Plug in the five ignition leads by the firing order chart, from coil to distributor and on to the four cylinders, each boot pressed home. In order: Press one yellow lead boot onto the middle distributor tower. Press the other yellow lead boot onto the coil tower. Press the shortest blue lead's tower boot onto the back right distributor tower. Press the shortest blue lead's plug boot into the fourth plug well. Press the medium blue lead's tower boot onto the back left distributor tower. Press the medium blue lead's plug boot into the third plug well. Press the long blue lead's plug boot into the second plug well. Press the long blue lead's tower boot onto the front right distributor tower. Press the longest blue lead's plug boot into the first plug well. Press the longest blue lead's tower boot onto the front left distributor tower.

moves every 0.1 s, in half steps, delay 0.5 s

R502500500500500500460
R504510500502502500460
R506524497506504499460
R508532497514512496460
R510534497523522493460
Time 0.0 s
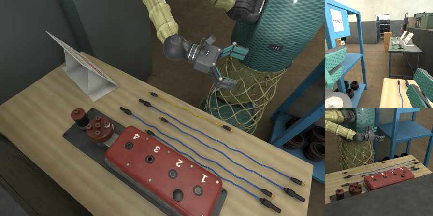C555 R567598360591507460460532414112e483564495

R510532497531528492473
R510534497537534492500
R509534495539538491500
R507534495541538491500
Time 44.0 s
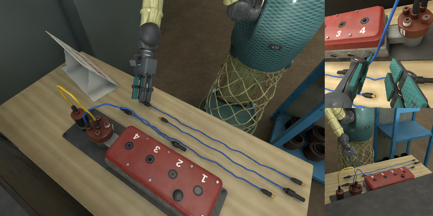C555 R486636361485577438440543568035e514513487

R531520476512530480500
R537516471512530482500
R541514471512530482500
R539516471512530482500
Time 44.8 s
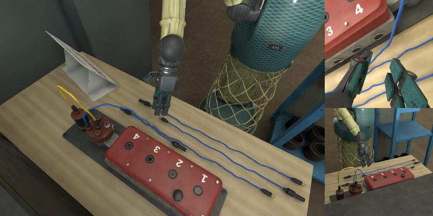C555 R504641350485591462485536592035e523510463

R526524467506532483500
R522528465506532483500
R520532465504526483500
R518534468501520488500
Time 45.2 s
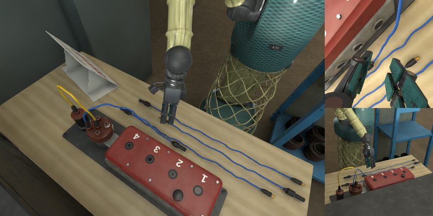C555 R512646342490596473515529595035e526513451

R509528477499512494500
R506522485500506498500e494520481
R503514492e493514493
Re498506496
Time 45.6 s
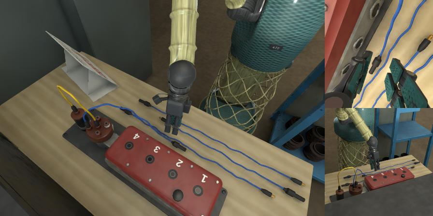C555 R516653335496597478539522590035e526518440

hold
hold
hold
hold
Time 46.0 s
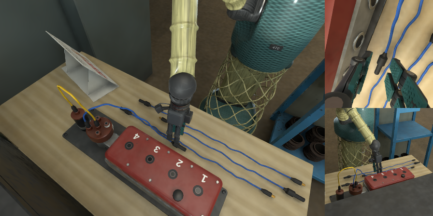C555 R517657332497598478543521588035e525522435

R496508500505502495500
R490518501511504493500
R486526500515506490500
R488530499519506488500
R492536501522508485500e463562476
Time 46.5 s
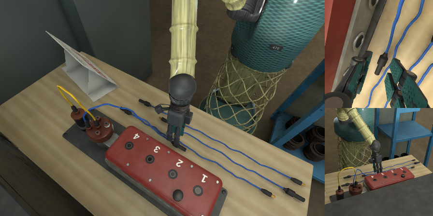C555 R517657332497598478543521588035e525522435

R496542502524508483500e459572477
R498544502517506488500e471558479
R502540500507502495500
R506528501
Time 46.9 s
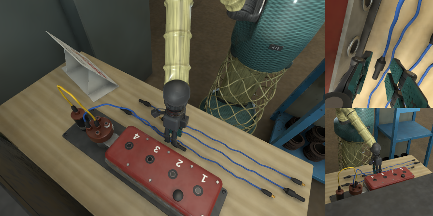C555 R515664332505599491548505588035e520530432

R506516501
R502508500
R500504500
hold
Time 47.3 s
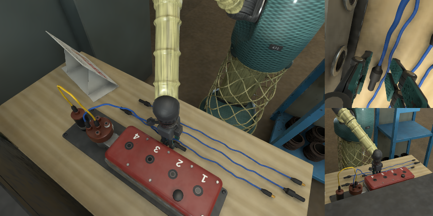C555 R514673332512599502551492586035e514542427

hold
R500502500500500500474
hold
hold
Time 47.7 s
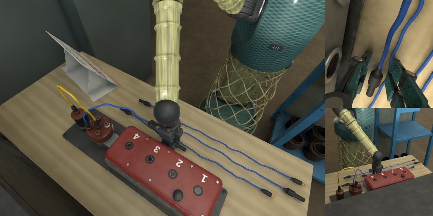C555 R515674332512599501551493586035e514543426

hold
hold
hold
hold
R500504498498500500493
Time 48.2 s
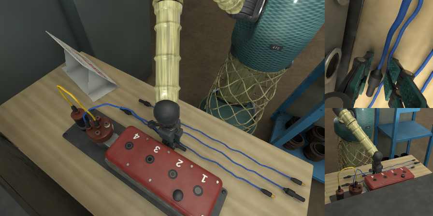C555 R515674332512599502551492586021e514543426

hold
hold
hold
hold
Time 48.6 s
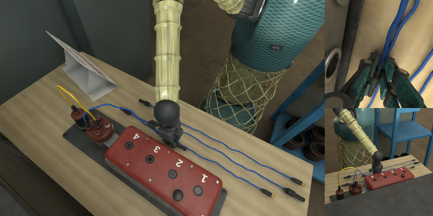C555 R515674332512599502551492586016e514543426

R500486500500498500500
R496468502500494502500
R491450505503484508500
R485440510506470513504
R481438510506458519500
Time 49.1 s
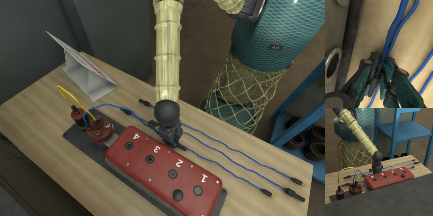C555 R515674332512599502551493586015e514543426

R477444513505450522500
R473446513501448524500
R469446514497448527500
R469446514491450527500
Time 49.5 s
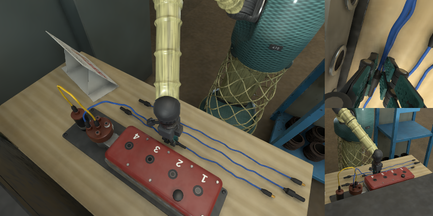C555 R513665333506600504540493591015e516538429

R467446512487450526500
R467448510483454528500
R466450506479456529500
R468450502477460531500e528448547
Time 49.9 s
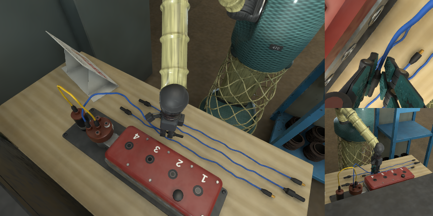C555 R506653336487599504504497600015e520528434

R470450500475462531500e539446538
R473454493474466533500e549448522
R475460489473472531500e562450499
R478470486477478527500e546466495
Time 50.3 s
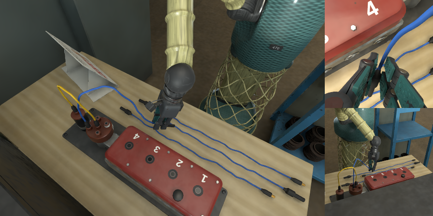C555 R499642338469593483468506595015e522518446

R486478486480482522500e494498515
R484482482481484524500
R477480479477484527500
R477482473473484531500
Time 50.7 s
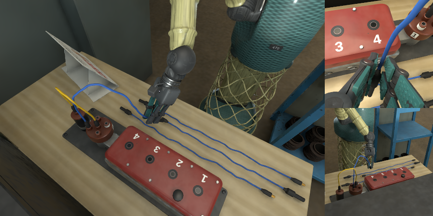C555 R493633337457581460445512583015e532507451

R480482466470484538500
R479486460469486542500
R475490459467488544500e429590496
R470496453474490535500
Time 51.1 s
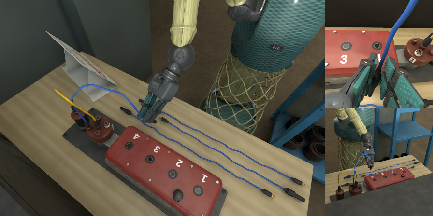C555 R488627333449562440431512571015e524511457

R468500447486494520500
R471504457493498509500
R480504470
R488502485
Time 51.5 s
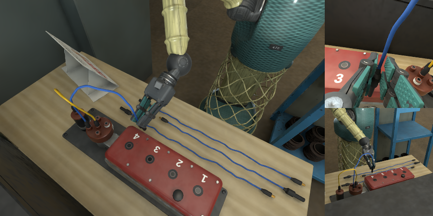C555 R483625325442532425421504562015e506529460

R493500493
R500498498
hold
hold
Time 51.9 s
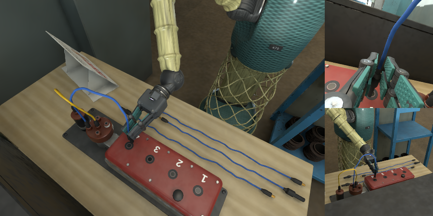C555 R477626316442521421419501559015e503537454

hold
hold
hold
R504498500
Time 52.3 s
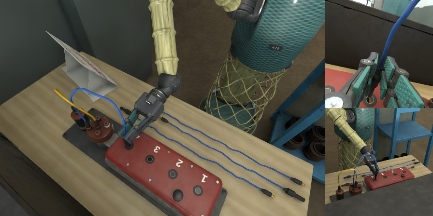C555 R477626315442521421419501559015e503538454

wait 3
R500500502
R501504506
R501506508500502502500
R501506506
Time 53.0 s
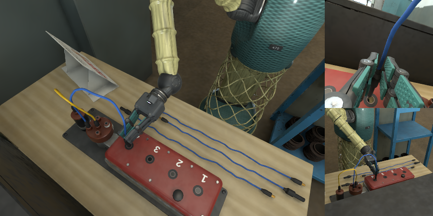C555 R477626315442521421419500559015e503538454

R500508502500500500490
R500510500500500500491e499502494
R500510500e501502492
R502510500e499504494
R502510500e498506496
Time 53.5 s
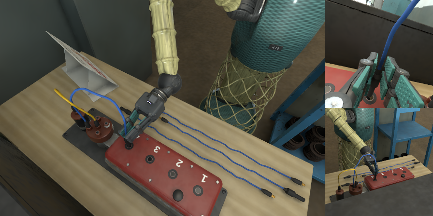C555 R477627316441520422420500560017e502538454

R502510500e498506496
R502514500e498506498
R502518500e498506496
R502510500
